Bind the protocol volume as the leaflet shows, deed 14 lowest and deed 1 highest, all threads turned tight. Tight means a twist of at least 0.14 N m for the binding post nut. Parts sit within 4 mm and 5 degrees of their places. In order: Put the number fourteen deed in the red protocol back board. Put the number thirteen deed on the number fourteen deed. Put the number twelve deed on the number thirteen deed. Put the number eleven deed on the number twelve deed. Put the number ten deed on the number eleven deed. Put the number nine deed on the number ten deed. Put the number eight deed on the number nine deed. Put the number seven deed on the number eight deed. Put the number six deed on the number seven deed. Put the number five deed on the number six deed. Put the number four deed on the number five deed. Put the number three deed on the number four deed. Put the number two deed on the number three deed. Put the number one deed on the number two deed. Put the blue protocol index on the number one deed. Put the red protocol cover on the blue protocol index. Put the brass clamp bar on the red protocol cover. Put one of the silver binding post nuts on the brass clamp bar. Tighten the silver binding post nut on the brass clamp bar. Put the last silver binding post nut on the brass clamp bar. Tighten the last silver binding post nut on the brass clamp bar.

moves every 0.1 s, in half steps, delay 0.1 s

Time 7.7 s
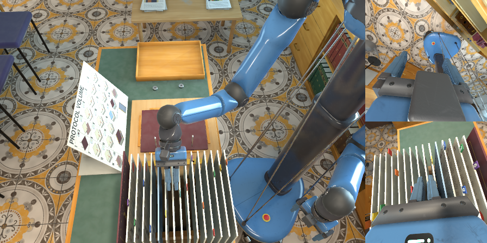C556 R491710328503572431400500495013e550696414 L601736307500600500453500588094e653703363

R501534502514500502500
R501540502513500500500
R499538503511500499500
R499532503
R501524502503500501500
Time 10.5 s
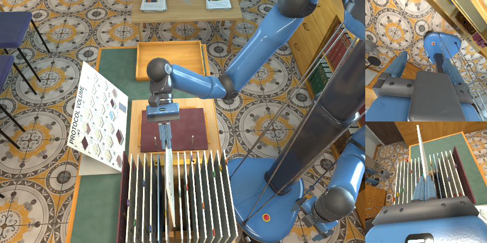C556 R486678354510557418401508493005e540693423 L601736307500600500453500588094e653703363

R474448591476504487500
R471458595475508485500
R470470597476512482500
R471486595477516480500
R475502589477520478500
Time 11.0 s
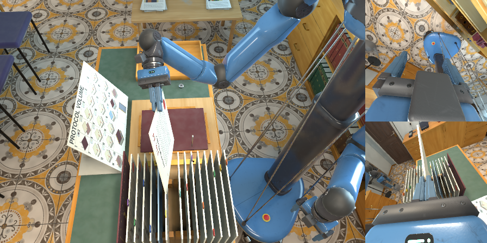C556 R478668380509536407403522499005e538693437 L601736307500600500453500588094e653703363

R480516580480522476500
R487526572482522475500
R493534565484524474500
R497538561486524474500
R500540557485522472500
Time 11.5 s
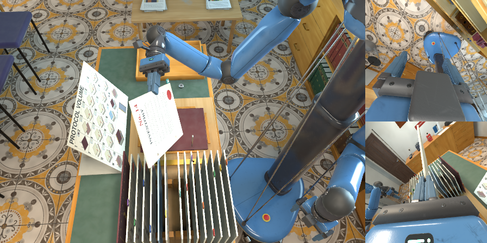C556 R474676400494519402412546514005e549699445 L601736307500600500453500588094e653703363

R504544556485520472500
R509546553485520472500
R510548550487520471500
R514550549487520471500
R515552548487520471500
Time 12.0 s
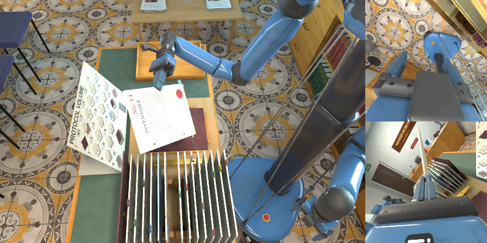C556 R477689415479510403432570522005e562703447 L601736307500600500453500588094e653703363

R515554548487520471500
R515554546487520471500
R515554546487520471500
R517556547487520471500
R519560546487520471500
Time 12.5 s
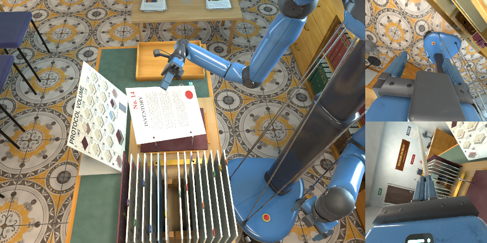C556 R481705428462507408459588523005e574706445 L601736307500600500453500588094e653703363

R516562545487520471500
R516564545485520472500
R518566544485520472500
R517568541487518473500
R515568537489514476500
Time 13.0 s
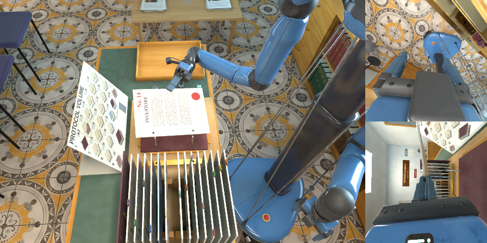C556 R486724441447508416488598517005e580706443 L601736307500600500453500588094e653703363

R512564525492510482500
R508554516495508489500
R504540509497504495500
R502526504497502497500
R500510500
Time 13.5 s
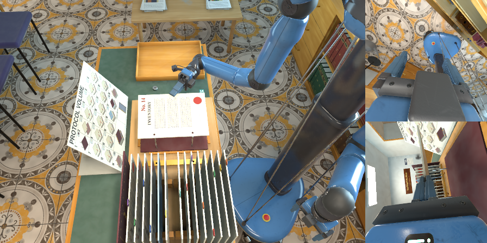C556 R487737445443510419499599513005e579706444 L601736307500600500453500588094e653703363

hold
R500498500
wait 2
R504502498
R505506497
R504510498
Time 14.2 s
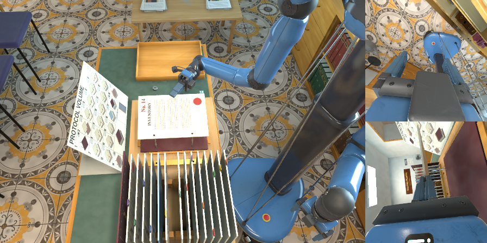C556 R488738445442510419499599513005e579706444 L601736307500600500453500588094e653703363

R502512499
R501512502
R501512502
R500506500
hold
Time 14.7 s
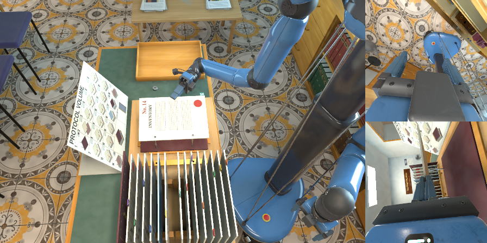C556 R488742445442510419499599512005e578706445 L601736307500600500453500588094e653703363

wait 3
R502498499
hold
hold
R502512499
R502528499500500500500
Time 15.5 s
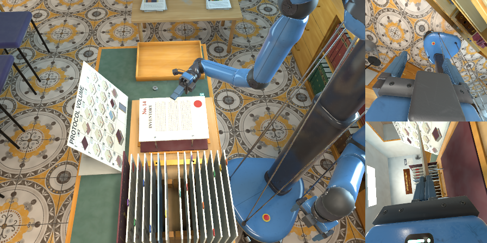C556 R488742445442510419499599513005e578706445 L601736307500600500453500588094e653703363

R500540500503500501500
R499550498504500500500
R501550497504500500500
R502546499504500500500
R502534499
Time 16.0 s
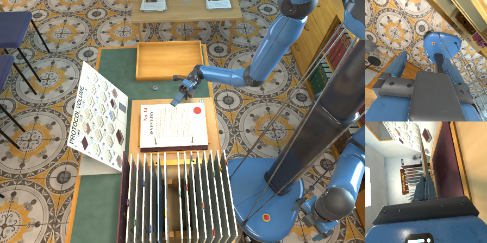C556 R488756445442513419499598517005e574705448 L601736307500600500453500588094e653703363

R499522498502500499540
R500510500502500499540
R500500500500500500540
R502498499500500500540
hold
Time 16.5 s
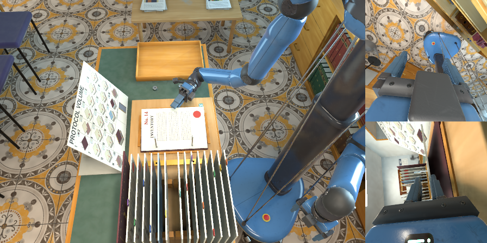C556 R488759444442515420499598519040e572705449 L601736307500600500453500588094e653703363

hold
hold
hold
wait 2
R499500512
R498500525
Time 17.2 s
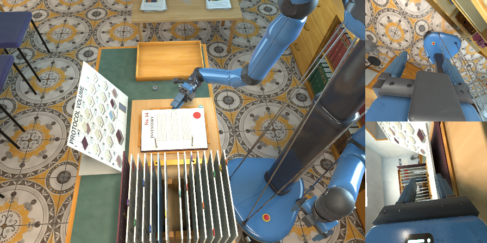C556 R488760445442515420499598519052e572705450 L601736307500600500453500588094e653703363

R498498534
R499494536
R501476522502496504500
R505456497506492508461
R508442470511486515500
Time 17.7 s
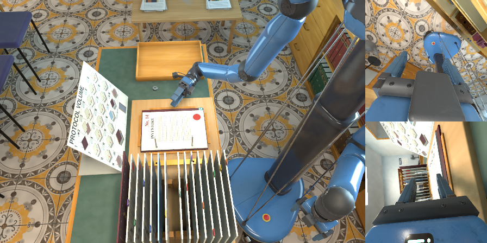C556 R488754451444515418496598521052e571705452 L601736308500600500453500588094e653703363

R513436448516480519500
R516438435516478521500
R516442431516476521500
R514444430517476523500
R514448430517476523500
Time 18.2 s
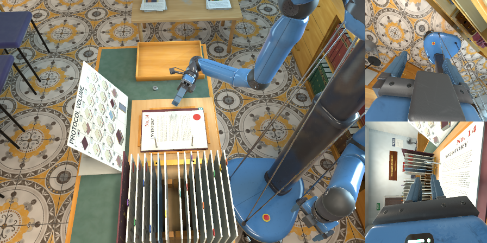C556 R492738434459520411472590534013e580706442 L601736307500600500453500588094e653703363

R517450426515476524500
R516452424515476524500
R516454424517476523500
R516456424517476523500
R515458423515476522500
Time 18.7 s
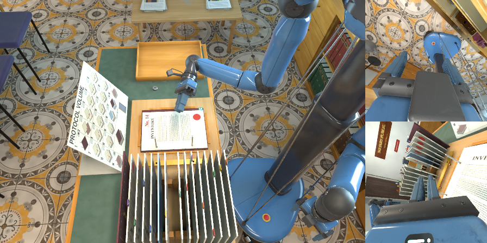C556 R496725413474528408445574538013e586707439 L601736307500600500453500588094e653703363

R515460423515478522500
R514464421517478523500
R513466419515476524500
R514468416515476524500
R515470414517476523500
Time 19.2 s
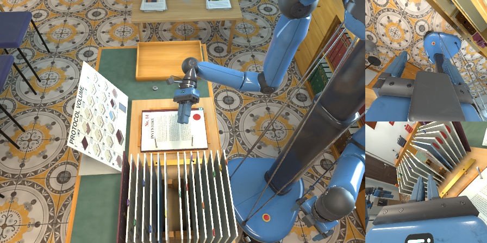C556 R500715391487539409423554534013e586707439 L601736307500600500453500588094e653703363

R514472410517476523500
R513476408515478524500
R514478406515478524500
R515478403515476524500
R513482399515476522500
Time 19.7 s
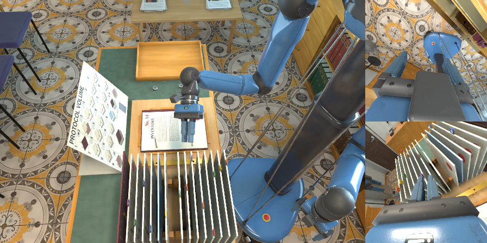C556 R504708365497552414407530521013e578706437 L601736307500600500453500588094e653703363

R513486399515478522500
R513488399515478522500
R510488398516478521500
R510494398516480519500
R511500400515482517500
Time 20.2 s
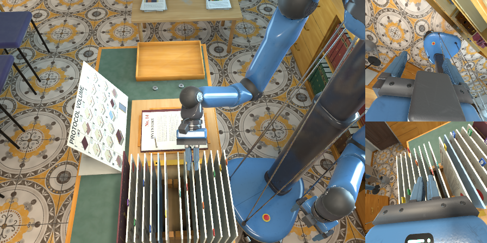C556 R508705337503564423400509504013e565703425 L601736307500600500453500588094e653703363

R509510410514484516500
R506518427512490512500
R503520450510494507500
R502518471508498503500
R500510487
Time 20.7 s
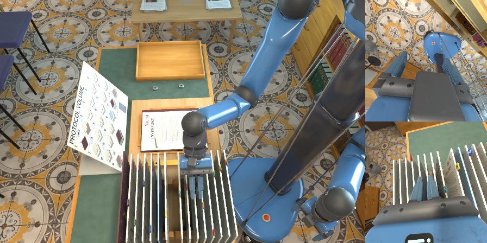C556 R510710320503572431400500495013e559699413 L601736307500600500453500588094e653703363

R499504498500500500500
hold
R500500500
R500502500
R500518500507500501500
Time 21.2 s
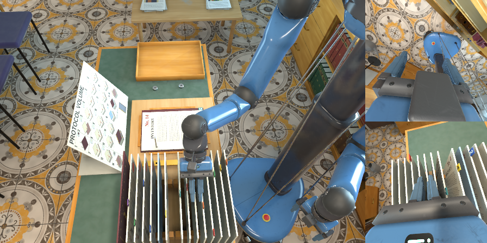C556 R510710319503572431400500495013e559699413 L601736307500600500453500588094e653703363

R499534503515500500500
R499540503515500500500
R499538503511502499500
R500532500
R500524500501500502500
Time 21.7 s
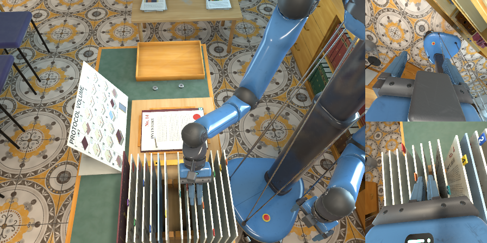C556 R509720320503579438400501496013e559698412 L601736307500600500453500588094e653703363

R501512502
R501502502
hold
R500500500500500500487
hold
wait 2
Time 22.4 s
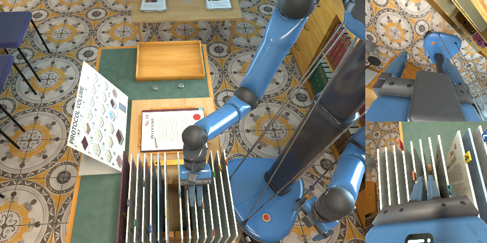C556 R509722320503579438400500495010e560699412 L601736307500600500453500588094e653703363

hold
hold
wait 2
R500488500
R500474500
R501456502
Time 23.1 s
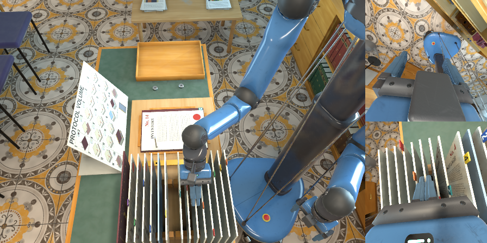C556 R509719320503579438400500495005e559699412 L601736307500600500453500588094e653703363

R500440504497500499500
R500422509493500499500
R499412518488500499500
R499412540482500499500
R495420562475498498500
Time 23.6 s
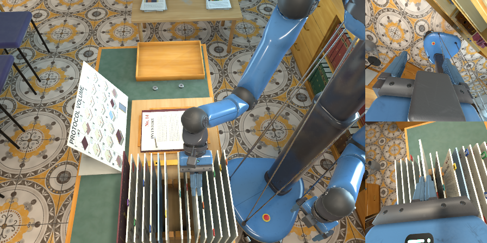C556 R509699325503573432400500496005e557698412 L601736307500600500453500588094e653703363

R495432579472498497500
R494442591472498497500
R493452596474498497500
R492456598474498497500
R491458599472500496500
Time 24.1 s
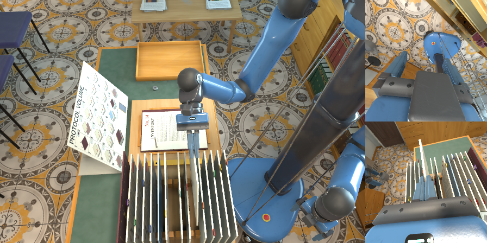C556 R507683349506553415400502494005e560702427 L601736307500600500453500588094e653703363

R488462598472500496500
R486466599471500494500
R483472602470502492500
R480480604471506489500
R480488604472508487500
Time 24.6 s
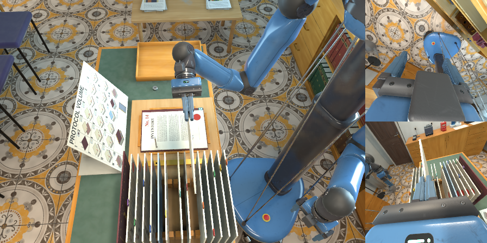C556 R503675377507527404400507495005e565704438 L601736307500600500453500588094e653703363

R479498598472510482500
R477508592472514478500
R477518583475516474500
R479526574478516472500
R481532564479516470500
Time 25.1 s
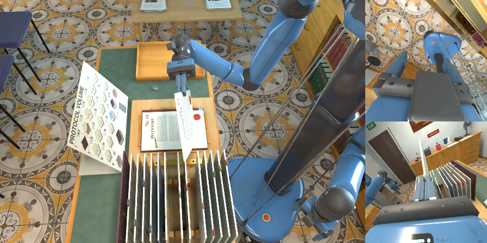C556 R497678402497503400404527503005e571705442 L601736307500600500453500588094e653703363

R484536556483516468500
R486538551485516467500
R486542546485518467500
R485542544488518468500
R486542542489516467500
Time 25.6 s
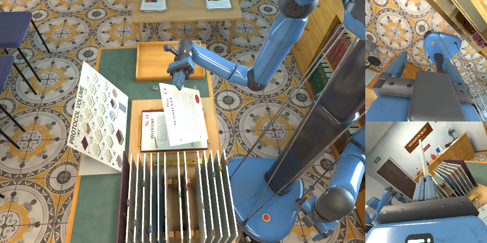C556 R493689416481493402418556512005e577706442 L601736307500600500453500588094e653703363

R485544540489514466500
R484546538489514466500
R484548538491516467500
R483548539491516467500
R482548537491516467500
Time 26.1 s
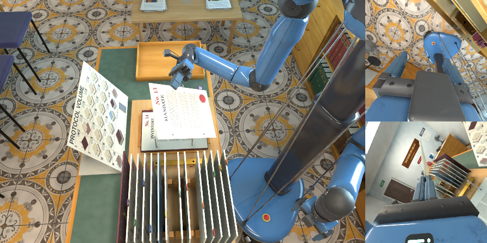C556 R489702427464493407442580516005e579706442 L601736307500600500453500588094e653703363

R481550535491516467500
R481552535491514467500
R479552536492514464500
R477554537492516464500
R479556536493516466500
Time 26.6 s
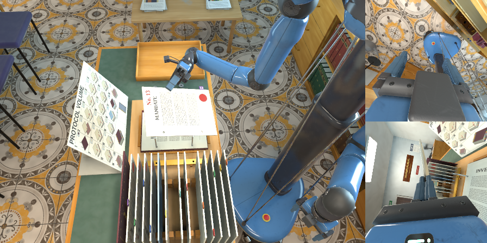C556 R483717437450501413474595516005e578706444 L601736307500600500453500588094e653703363

R480560533493514470500
R483562530494512472500
R488560521494508478500
R491552515495506485500
R495540509498504490500
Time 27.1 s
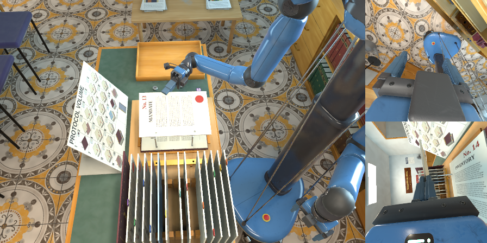C556 R479734444443509418497599513005e574706447 L601736307500600500453500588094e653703363

R499526503
R500512500
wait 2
R502498499497500499500
hold
R500500500
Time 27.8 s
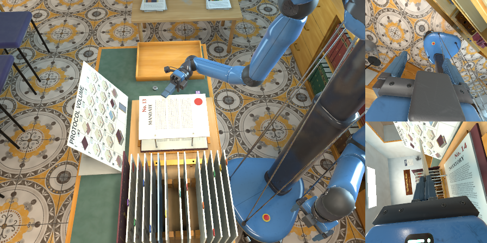C556 R478738445442510419499599513005e573705448 L601736307500600500453500588094e653703363

R498504501
R498508501
R500512500
R500512500
R500512500
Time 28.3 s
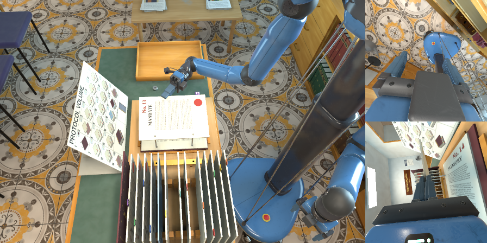C556 R478740445442510419499599513005e572705448 L601736307500600500453500588094e653703363

hold
hold
hold
R501500502
R501502502
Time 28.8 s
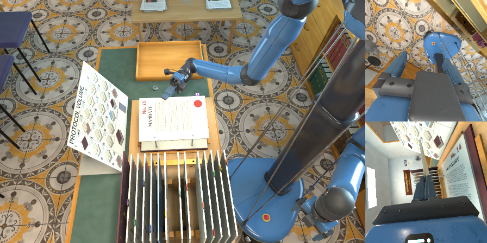C556 R478742445442510419499599513005e571705449 L601736307500600500453500588094e653703363

R500512500
R500526500500500500500
R500540500503500501500
R502548499504500500500
R501548497
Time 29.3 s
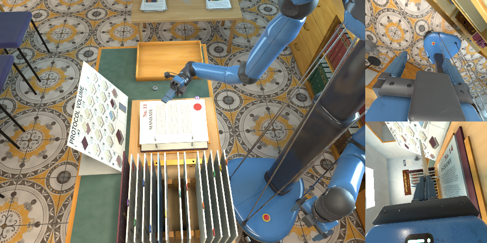C556 R478750445442511419499599515005e568704451 L601736307500600500453500588094e653703363

R501544497502500499500
R500532500502500499500
R500522500504500498540
R500510500502500499540
R502500499500500500540
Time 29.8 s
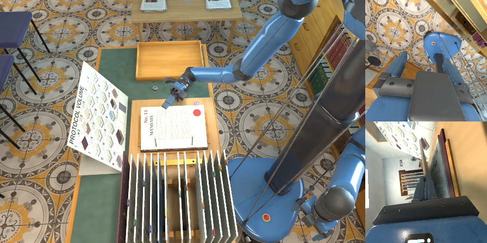C556 R478759444442514420499598518005e564703454 L601736307500600500453500588094e653703363

R503498501497500499540
R503498501497500499540
R500498500500500500531
R500498500500500500500
hold
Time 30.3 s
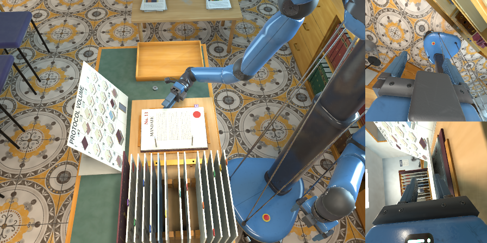C556 R478758445442514420499598518045e564703454 L601736307500600500453500588094e653703363

hold
R500500500
hold
hold
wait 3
R501498511
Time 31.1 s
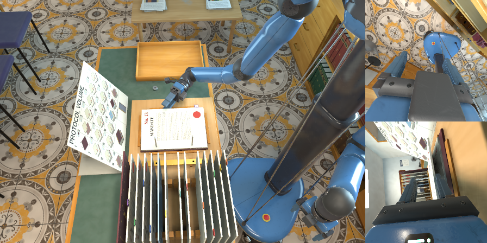C556 R478759445442514420499598517048e564703454 L601736307500600500453500588094e653703363

R499498522
R497498532
R499496536
R506478522502496504500
R514458496506492508465
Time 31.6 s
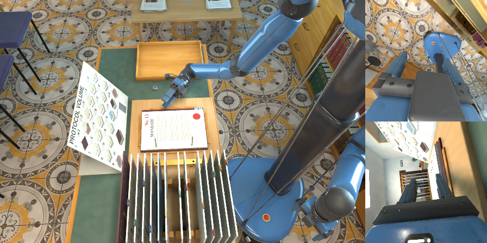C556 R478758451442514419499598517048e561701458 L601736307500600500453500588094e653703363

R525446464510486513500
R536444439515480517500
R541446426516478521500
R542448423515476524500
R542452423515476524500
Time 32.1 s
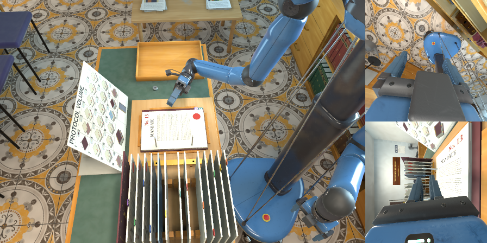C556 R487742436455517412477593530013e576706445 L602736307500600500453500588094e653703363

R543454421515476522500
R543456421515476524500
R543456421517476523500
R543456421516478521500
R543458421515478524500
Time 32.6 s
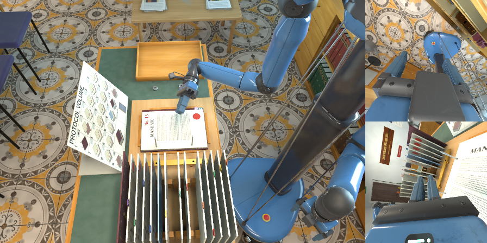C556 R499730415471525408452580536013e589706437 L601736307500600500453500588094e653703363

R542458423515476524500
R542460423515476522500
R541462422515476522500
R539464422515478524500
R542464423515478524500
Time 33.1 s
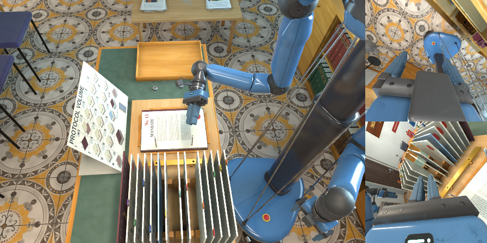C556 R510719393485534407428561534013e598706437 L601736307500600500453500588094e653703363

R542464423515476524500
R541468422515476522500
R539470422515478522500
R539472422515478524500
R539474422515478524500
